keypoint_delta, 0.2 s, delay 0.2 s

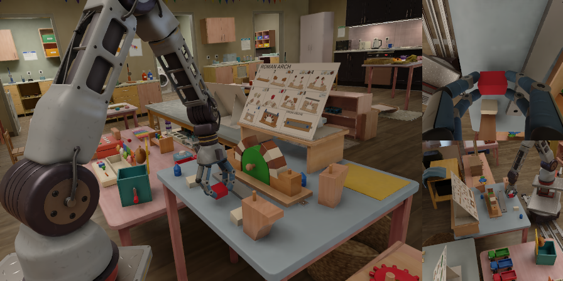R -13 420 779, 10 99 -14, 81 -1 59, 42, tips 18 -29 146, 18 29 146, -18 29 146, -18 -29 146. Base. Camera 472, -3 31 95, 100 9 0

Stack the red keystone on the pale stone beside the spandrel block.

R556472406489504539468504518t500513497i500480494m500481494r500520495 B500500500
